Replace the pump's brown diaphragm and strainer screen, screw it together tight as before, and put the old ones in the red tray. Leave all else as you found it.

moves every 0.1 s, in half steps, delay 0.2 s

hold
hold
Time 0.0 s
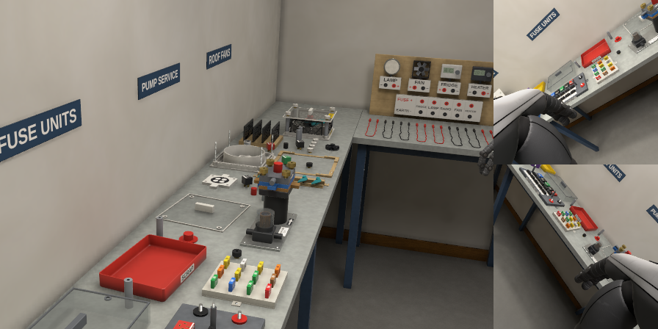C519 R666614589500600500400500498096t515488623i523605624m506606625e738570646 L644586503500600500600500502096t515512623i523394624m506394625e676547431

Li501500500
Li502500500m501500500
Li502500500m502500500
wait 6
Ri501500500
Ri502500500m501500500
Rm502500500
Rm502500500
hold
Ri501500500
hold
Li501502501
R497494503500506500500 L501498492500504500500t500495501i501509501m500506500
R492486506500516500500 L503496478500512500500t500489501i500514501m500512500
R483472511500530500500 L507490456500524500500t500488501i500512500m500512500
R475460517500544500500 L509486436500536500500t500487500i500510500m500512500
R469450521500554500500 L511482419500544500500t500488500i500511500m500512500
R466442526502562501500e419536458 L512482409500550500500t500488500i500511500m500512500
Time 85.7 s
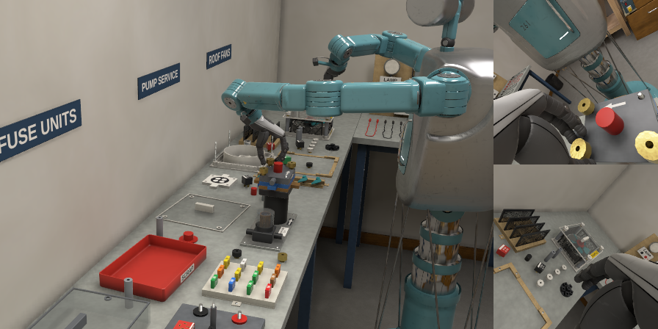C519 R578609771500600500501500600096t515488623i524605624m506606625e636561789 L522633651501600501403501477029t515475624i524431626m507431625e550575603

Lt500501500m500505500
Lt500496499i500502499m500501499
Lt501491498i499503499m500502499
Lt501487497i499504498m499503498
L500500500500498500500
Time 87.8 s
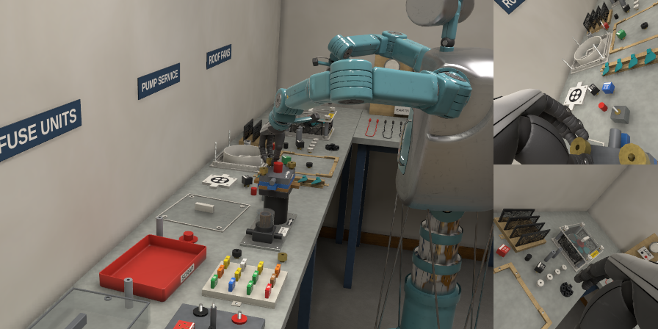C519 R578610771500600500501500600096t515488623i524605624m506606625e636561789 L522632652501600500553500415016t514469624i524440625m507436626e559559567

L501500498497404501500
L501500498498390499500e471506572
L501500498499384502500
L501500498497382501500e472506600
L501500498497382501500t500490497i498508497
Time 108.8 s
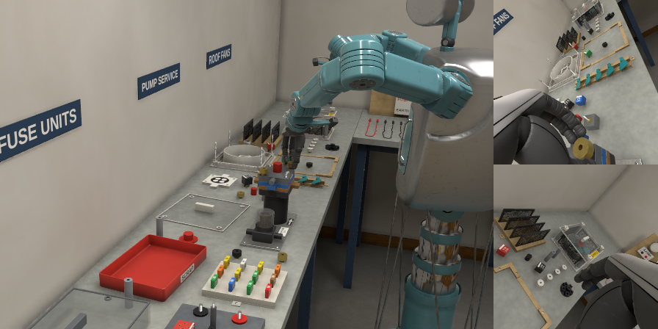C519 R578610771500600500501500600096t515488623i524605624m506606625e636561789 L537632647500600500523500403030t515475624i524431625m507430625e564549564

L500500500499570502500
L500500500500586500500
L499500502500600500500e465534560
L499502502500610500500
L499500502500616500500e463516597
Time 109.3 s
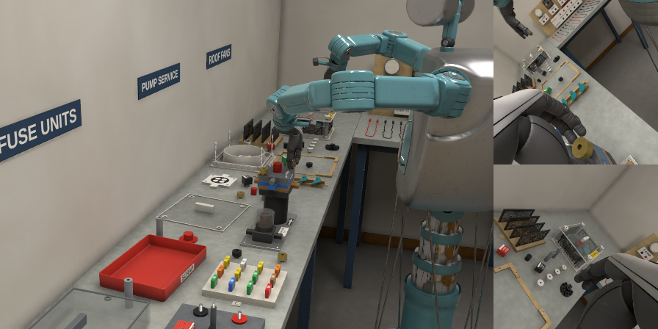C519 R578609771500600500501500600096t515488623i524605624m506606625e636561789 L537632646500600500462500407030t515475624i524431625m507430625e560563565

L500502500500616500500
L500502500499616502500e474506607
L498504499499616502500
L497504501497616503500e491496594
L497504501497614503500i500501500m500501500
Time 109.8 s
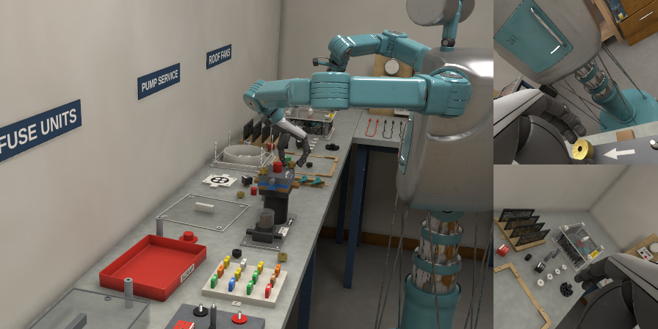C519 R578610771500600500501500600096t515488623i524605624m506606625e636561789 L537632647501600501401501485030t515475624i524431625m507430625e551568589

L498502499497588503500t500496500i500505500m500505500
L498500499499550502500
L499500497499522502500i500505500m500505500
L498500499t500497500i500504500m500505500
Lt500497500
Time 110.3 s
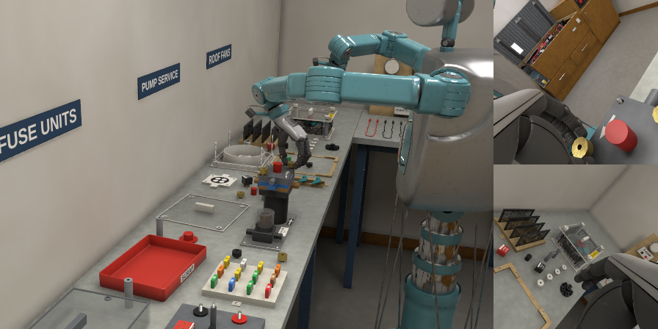C519 R578609771500600500501500600096t515488623i524605624m506606625e636561789 L537633647501600501417500556022t515472624i524435625m507435625e550568605

Lt501498500m500501500
Lt501493498i499504498m500503498
Lt501488496i499507497m499505497
L500500500500498500500t501488496m499506497
L500500500500466500500t501488497i499508498m500507498e500496487
L500498500500422500500
L501498498500394500500t501490498i499506499m500505499e501504437
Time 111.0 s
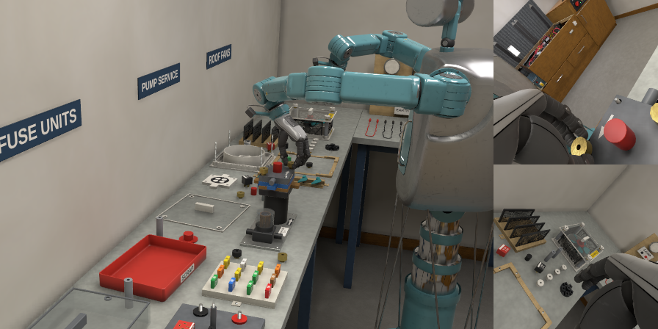C519 R578609771500600500501500600096t515488623i524605624m506606625e636561789 L537633647500600500416500555016t515469623i524438625m506438624e550568605

L501500498500386500500t502489497i498507498m500506498
L501500498500384500500t502488497e512498405
L501500498502384501500
L501500498502384501500e527488395
L501500498503386499500
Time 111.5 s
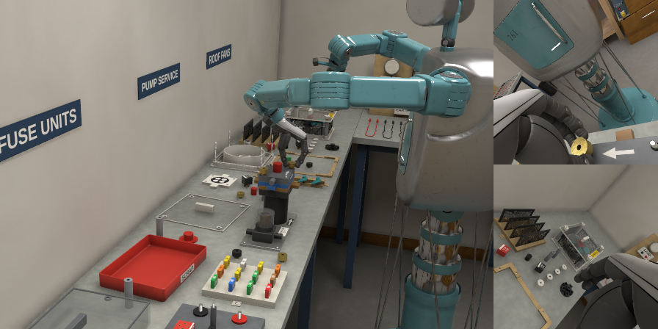C519 R578609771500600500501500600096t515488623i524605624m506606625e636561789 L537633647500600499407499462017t514470624i524438625m507438625e551568589

L501500498501388498500e539476412
L501500498500392500500
L501500498499406502500
L501500498502426501500e522456474
L501500498502440501500
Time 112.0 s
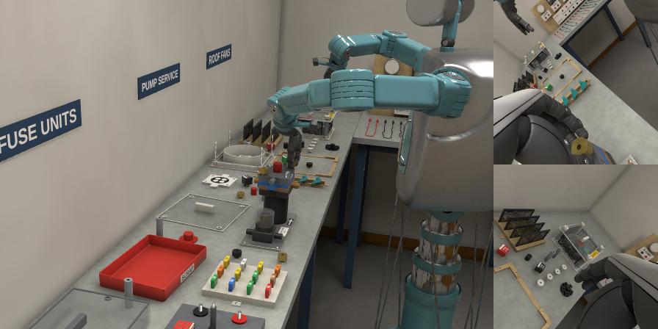C519 R578609771500600500501500600096t515488623i524605624m506606625e636561789 L537633647500600499482499402016t514469624i524438625m507438625e560563565

L501500498500446500500
L503500499500448500500e508470501
L503500499500448500500e506506489
L503500499499444502500e502534482
L503500499499442502500
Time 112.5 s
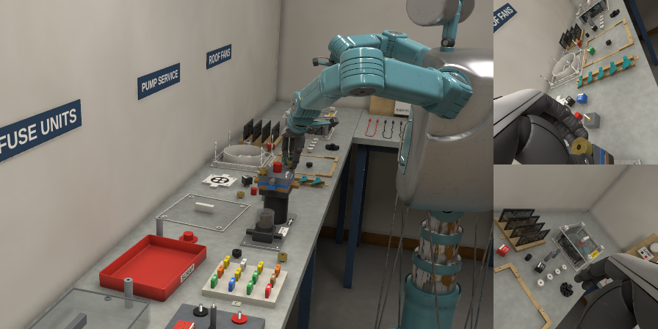C519 R578610771500600500501500600096t515488623i524605624m506606625e636561789 L537633647501600500535500406016t514469624i524438625m507437625e563552563

L503502499497436501500
L500500500498418499500
L500500500500398500500t503489497i499509498m499508497e467512554
L500500500499388502500
L500500500497386501500e456506603
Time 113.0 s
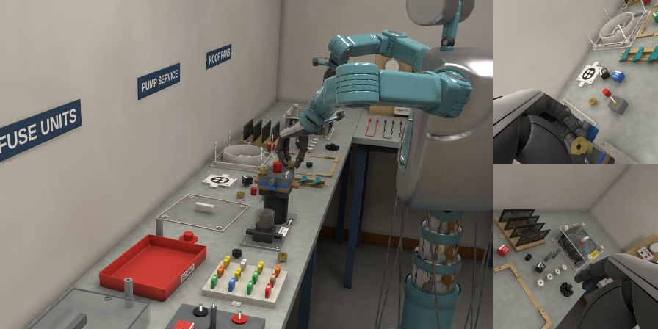C519 R578610771500600500501500600096t515488623i524605624m506606625e636561789 L537633647501600500584499446017t514469624i524437626m507437625e562559563

L500500500497384501500
L500500500497384501500e471514610
L502500501497384501500e480512603
L502500501498394499500t501491497i499505498m500504498e491490594
L502500501500428500500t500497499i500502499m500501499e498478561
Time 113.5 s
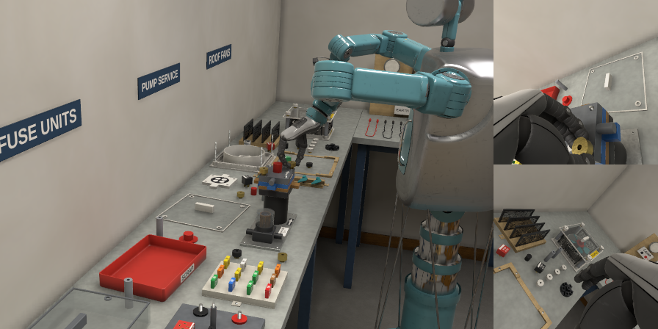C519 R578609771500600500501500600096t515488623i524605624m506606625e636561789 L537632647500600501589499545016t515470624i525438626m506439625e552562587

L502500501499464502500t500501500i500499500m500499500
L500500500500488500500t500501500i500499500m500499500e501494515
Lt500502500i499498500m500498500
L500500500500500500500t500503500i499498500m500498500
Lt500506500i499493500m500494500
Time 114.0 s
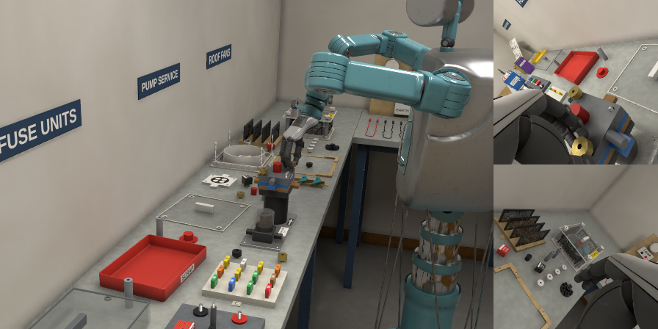C519 R578609771500600500501500600096t515488623i524605624m506606625e636561789 L537632647500600500560500580020t515471624i525436626m506437625e551560600

Lt500504500i500494500m500495500
Lt500502500i500497499
L499498502500530500500
L500498500500574500500i500501500
L501498498500604500500e511472430
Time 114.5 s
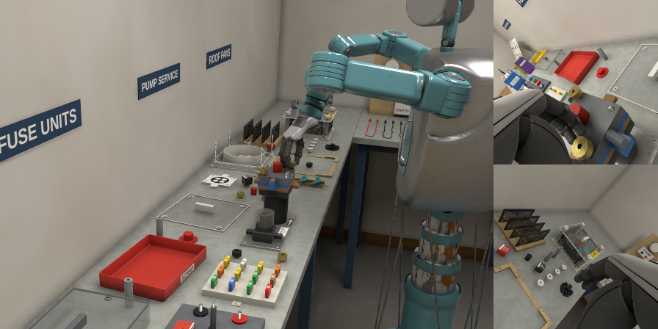C519 R578609771500600500501500600096t515488623i524605624m506606625e636561789 L537633647500600500562500579030t515476624i524430625m506431625e551559601

L501498498500614500500
L496498501502616501500m501496501
L496500499501616498500m501495501e534494389
L501498498501616498500m501498501
L503498499500616500500e542488413
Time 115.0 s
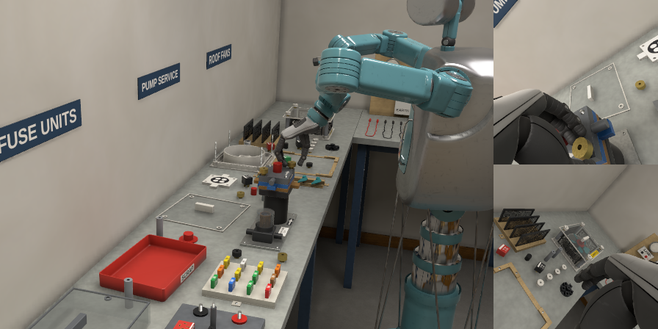C519 R578610771500600500501500600096t515488623i524605624m506606625e636561789 L537632647500600500600500496030t515476624i524431626m506431625e554555582

L501498498502602501500m500501500
L498498499503578499500
L498498499503562499500e513462498
L500500500501558498500
L498500499500554500500e502456526
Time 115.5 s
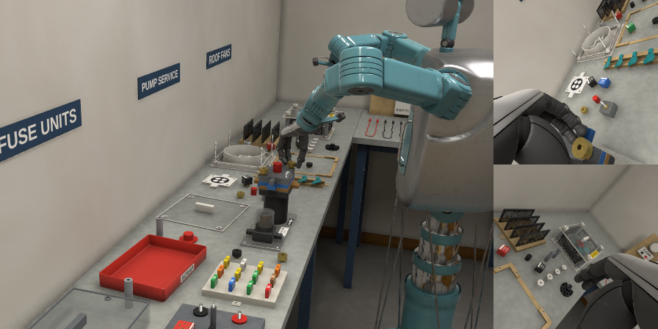C519 R578609771500600500501500600096t515488623i524605624m506606625e636561789 L538632647501600500561499420030t515476624i524431626m507431625e563552564

L496500501501546503500e498498506
L496500501501542503500e494546479
L500500500500542500500
L501500498500544500500e493570478
Re501504498 L500500500500550500500e492570487
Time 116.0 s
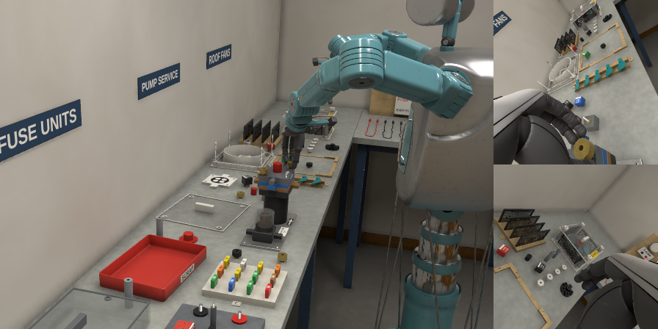C519 R578609771500600500501500600096t515488623i524605624m506606625e636561789 L537632647500600500521500402030t515476624i524431626m507431625e563548565

L498500499500570500500e483580507
L501500498500592500500
L501500498500608500500
L499500502500614500500
L499502504500616500500e461514603
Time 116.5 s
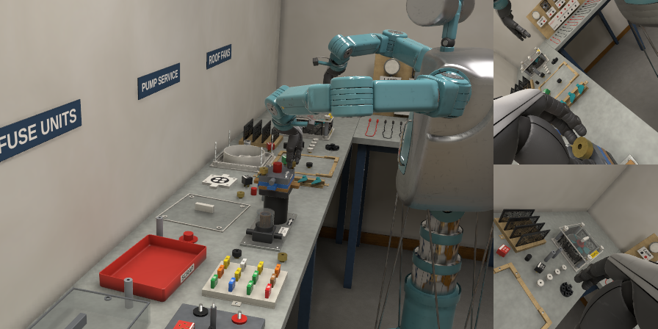C519 R578609771500600500501500600096t515488623i524605624m506606625e636561789 L537632647500600500459500409030t515476624i524431626m507431625e560566565

L499502502500616500500
L497502501499616502500e479496605
L497502501499616504500e487486601
L497502501499616504500
L498502499497612503500t500498500i500503500m500503500e497488575
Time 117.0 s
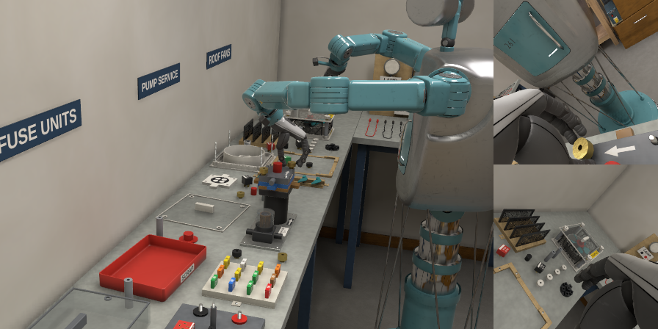C519 R578609771500600500501500600096t515488623i524605624m506606625e636561789 L537632647501600501401501489030t515476624i524431626m507431625e551571589

L498502499497582503500t500496500i500506500m500505500
L497498501497544503500t500496500m500505500
L498500499499518502500t500496500i500505500m500505500
Lt500496500i500501500m500504500
Lt500496500m500501499
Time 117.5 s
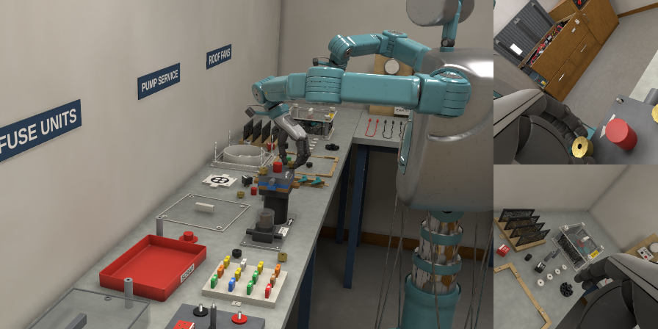C519 R578609771500600500501500600096t515488623i524605624m506606625e636561789 L537632647500600500417500556022t515472624i524436626m507436626e550568605

Lt500499500i499503499m500502499
Lt501494498i499507498m500505498
Lt501489496i498509497m499508497
L500500500500494500500t501488496i498509497
L500500500500458500500
L500500500500414500500t502488497i499508498e501504454
L498500499500390500500
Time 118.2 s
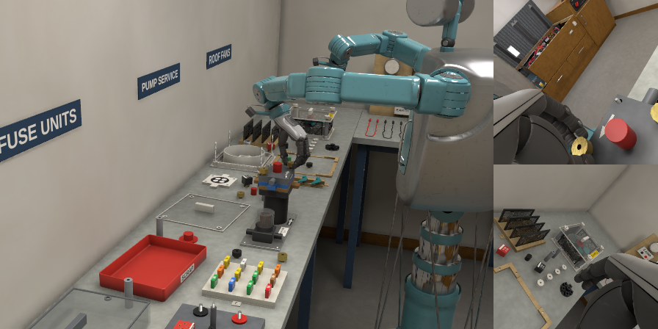C519 R578609771500600500501500600096t515488623i524605624m506606625e636561789 L537632647500600500417500556017t515470624i524438625m506438625e550568605

L498500499500384500500
L501500498500384500500e512498403
L501500498500384500500
L501500498502386501500e529488396
L501500498502386501500
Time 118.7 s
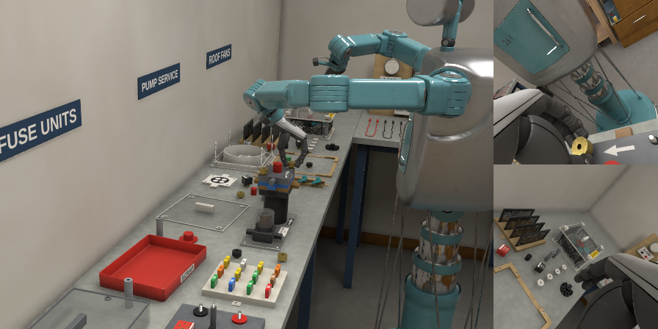C519 R578610771500600500501500600096t515488623i524605624m506606625e636561789 L537632647500600499405499468016t515469624i524438625m506438625e551569587

L501500498502388501500e541474412
L500500500502392501500
L500500500502408501500e530452455
L500500500502428501500
L500500500500440500500
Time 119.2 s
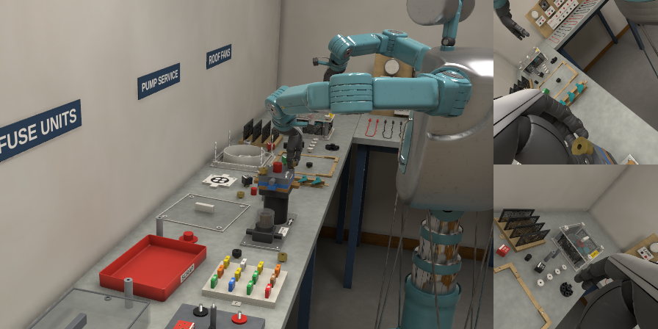C519 R578609771500600500501500600096t515488623i524605624m506606625e636560789 L537632647500600499477499403016t515469624i524438626m506438625e560564564

L503500499501442498500e510466497
L503500499501442498500e507492492
L502500501501440498500
L502500501500438500500
L502500501500436500500
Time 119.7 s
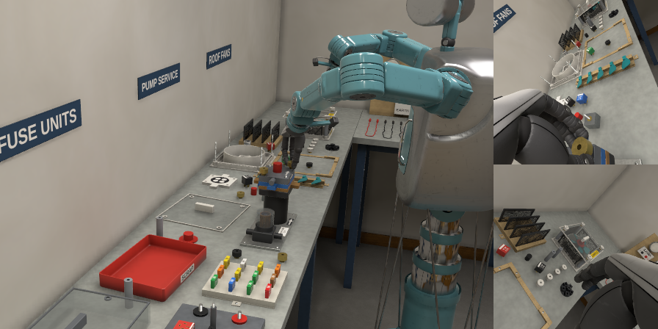C519 R578610771500600500501500600096t515488623i524605624m506606625e636561789 L537632647500600500535500406016t514469624i524438626m506438625e564555561

L502500501500422500500
L502500501500406500500
L501500503500394500500
L499500502500386500500e456506599
L499500502498384499500
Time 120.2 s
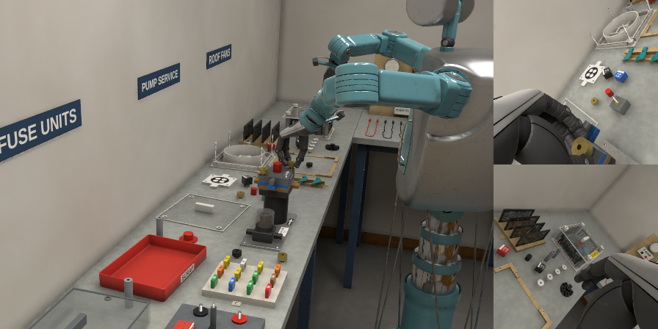C519 R578609771500600500501500600096t515488623i524605624m506606625e636561789 L537632647500600500585500448016t514469624i524438626m506438625e561560564

L499498502498384499500
L499500502498382499500e476520608
L501500503498384499500t503488497m500505499e486496603
L501498503498412499500t501495498i499503499m500502499e496476579
L501498503498448499500t500501500i500499500m500500499
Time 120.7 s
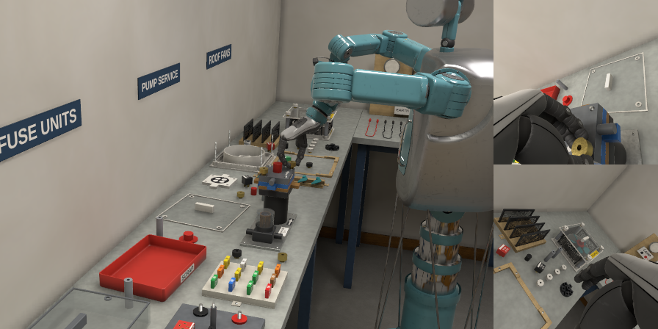C519 R578609771500600500501500600096t515488623i524605624m506606625e636561789 L537632647500600501589499546016t514470624i524439625m506439625e551563589

L502500501498478499500i500499500m500499500e501488522
L502500501t501501500i500498500m500499500
Lt501502500i500498500m500498500
Lt501504500i500496500m500497500
Lt501504500i500495500m500495500
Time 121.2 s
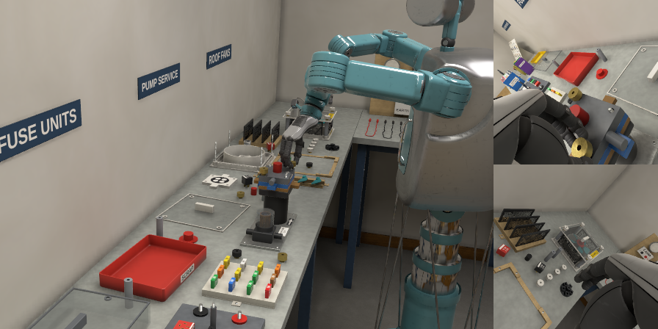C519 R578609771500600500501500600096t515488623i524605624m506606625e636561789 L537632648499600500560500580020t513472624i524437626m506436625e551559600

Lt501502500
L500500500500512500500m501498500
L500500500500554500500
L501498498500594500500
L503498497500612500500t501500501e515474414
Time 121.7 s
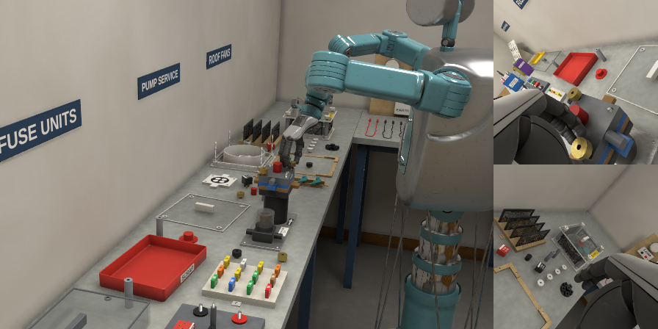C519 R578609771500600500501500600096t515488623i524605624m506606625e636561789 L537632648500600500563500578029t514476624i524431626m506431625e551559600

L498498499500616500500m500496501
L498498499500616500500t501500500
L501500498501616498500e539496393
L501498498501616498500
L501500498500610500500e539492423
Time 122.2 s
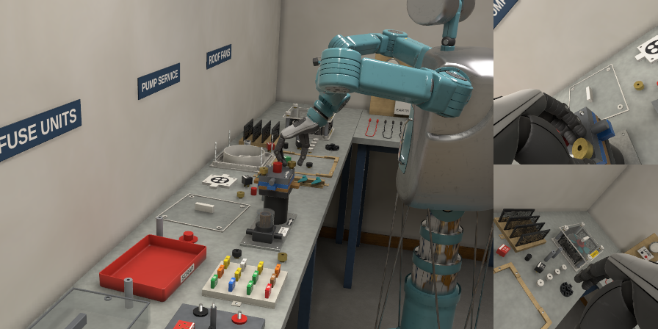C519 R578610771500600500501500600096t515488623i524605624m506606625e636560789 L537632648500600500600500494030t515476625i524431626m506431625e555555579

L498498499502588501500
L498498499503568499500e516466491
L500500500501560498500
L498500499500556500500
L496498499502550501500
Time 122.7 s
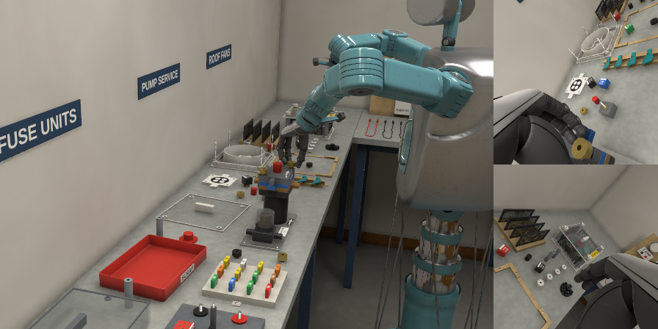C519 R578609771500600500501500600096t515488623i524605624m506606625e636561789 L538632647500600499559499420030t515476624i524431626m506430625e563551564

L496498501502544501500e498524489
L499500502500544500500
L501502498500546500500
L501500498500550500500
L501502498500566500500
